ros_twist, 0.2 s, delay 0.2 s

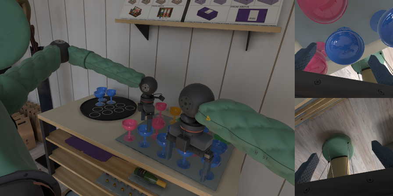R 483 -206 234, 0 0 -100, 0 -100 0, 110. L 698 160 137, -1 0 -100, -51 -86 0, 108. Base. Camera 81 -407 611, 68 63 -37, 69 -72 6

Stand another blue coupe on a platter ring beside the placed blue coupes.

right_twist: {linear: {x: 0.000, y: 0.000, z: 0.000}, angular: {x: 0.00, y: 0.00, z: 0.00}}
right_gripper: {position: 0.110}
left_twist: {linear: {x: -0.001, y: -0.002, z: -0.044}, angular: {x: 0.00, y: 0.00, z: 0.00}}
left_gripper: {position: 0.104}
cmd_vel: {linear: {x: 0.000, y: 0.000}, angular: {z: 0.00}}
